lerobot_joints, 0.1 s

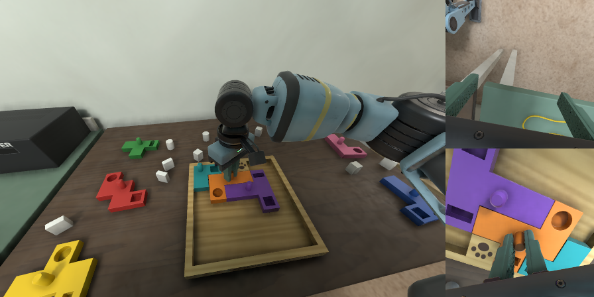R joints 132 26 -88 101 96 -93 42, 504 -82 45, 0 0 -100, -56 83 0, 15. L joints 119 137 -60 137 113 -104 3, 161 505 114, 0 0 -100, 1 100 0, 110. Torso joints 262. Base. Head -10 40. Camera 241 -14 371, 75 -13 -65, -17 -99 0
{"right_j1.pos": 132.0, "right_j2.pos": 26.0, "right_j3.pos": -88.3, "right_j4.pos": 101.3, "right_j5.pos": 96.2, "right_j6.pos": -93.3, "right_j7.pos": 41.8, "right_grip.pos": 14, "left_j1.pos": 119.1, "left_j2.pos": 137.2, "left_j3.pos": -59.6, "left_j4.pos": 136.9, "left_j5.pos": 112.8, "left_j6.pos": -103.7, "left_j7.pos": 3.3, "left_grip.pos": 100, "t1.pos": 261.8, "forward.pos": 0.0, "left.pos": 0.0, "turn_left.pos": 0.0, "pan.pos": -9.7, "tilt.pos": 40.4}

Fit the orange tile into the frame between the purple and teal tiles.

{"right_j1.pos": 132.0, "right_j2.pos": 26.0, "right_j3.pos": -88.3, "right_j4.pos": 101.3, "right_j5.pos": 96.2, "right_j6.pos": -93.3, "right_j7.pos": 41.8, "right_grip.pos": 30, "left_j1.pos": 119.1, "left_j2.pos": 137.2, "left_j3.pos": -59.6, "left_j4.pos": 136.9, "left_j5.pos": 112.8, "left_j6.pos": -103.7, "left_j7.pos": 3.3, "left_grip.pos": 100, "t1.pos": 261.8, "forward.pos": -0.2, "left.pos": 0.2, "turn_left.pos": 0.0, "pan.pos": -9.7, "tilt.pos": 40.4}
